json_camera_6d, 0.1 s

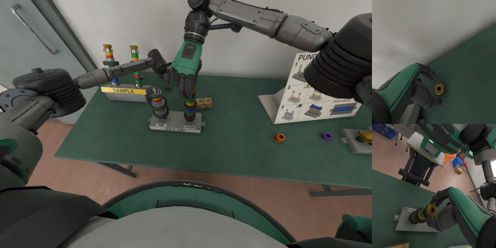R 15 -119 428, 1 52 85, -40 78 -48, 35, tips 15 22 124, 24 71 125, 6 71 125, -10 40 66, -21 40 59. L -104 -238 711, 1 52 85, 8 85 -52, 50, tips 15 -14 124, 24 -79 125, 6 -79 125, -10 -40 66, -21 -39 59. Base. Head 8 55. Camera 525, -1 -52 -85
{"right": {"position": [0.015, -0.119, 0.428], "rotation": [0.916, 0.337, -0.218, -0.401, 0.782, -0.477], "gripper": 0.035, "thumb": [0.015, 0.022, 0.124], "index": [0.024, 0.071, 0.125], "middle": [0.006, 0.071, 0.125], "ring": [-0.010, 0.040, 0.066], "little": [-0.021, 0.040, 0.059]}, "left": {"position": [-0.104, -0.238, 0.711], "rotation": [0.997, -0.069, 0.033, 0.076, 0.850, -0.521], "gripper": 0.050, "thumb": [0.015, -0.014, 0.124], "index": [0.024, -0.079, 0.125], "middle": [0.006, -0.079, 0.125], "ring": [-0.010, -0.040, 0.066], "little": [-0.021, -0.039, 0.059]}, "base": [0.000, 0.000, 0.000], "head": [0.136, 0.955]}

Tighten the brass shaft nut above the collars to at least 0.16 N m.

{"right": {"position": [0.016, -0.119, 0.429], "rotation": [0.858, 0.433, -0.276, -0.514, 0.733, -0.446], "gripper": 0.029, "thumb": [0.015, 0.023, 0.124], "index": [0.024, 0.067, 0.125], "middle": [0.006, 0.067, 0.125], "ring": [-0.010, 0.040, 0.066], "little": [-0.021, 0.040, 0.059]}, "left": {"position": [-0.104, -0.238, 0.710], "rotation": [0.997, -0.069, 0.034, 0.076, 0.850, -0.521], "gripper": 0.050, "thumb": [0.015, -0.014, 0.125], "index": [0.024, -0.079, 0.125], "middle": [0.006, -0.080, 0.125], "ring": [-0.010, -0.040, 0.066], "little": [-0.021, -0.039, 0.059]}, "base": [0.000, 0.000, 0.000], "head": [0.136, 0.955]}
